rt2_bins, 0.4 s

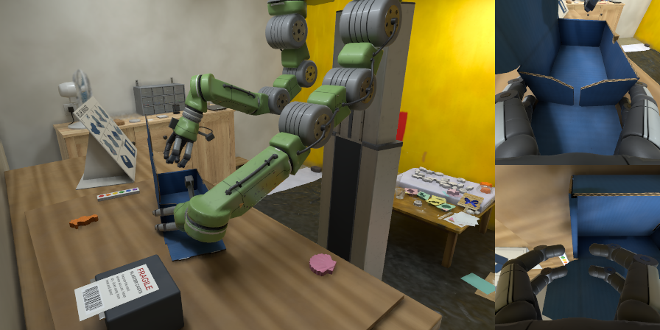R 548 -94 115, 47 -3 -88, 7 100 0, 32, tips 18 -24 131, 18 24 131, -18 24 131, -18 -24 131. L 558 107 41, -5 -91 -42, -100 5 1, 126, tips 18 77 144, 18 -78 144, -18 -79 144, -18 79 144. Base. Camera 719 849 442, -39 -86 -34, -91 42 -2

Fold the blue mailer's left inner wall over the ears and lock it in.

0 123 137 124 124 151 196 242 128 135 128 128 121 128 128 121 128 128 135 128 128 126 128 128 128 124 0 128 139 121 128 118 122 128 120 123 128 136 123 128 128 128
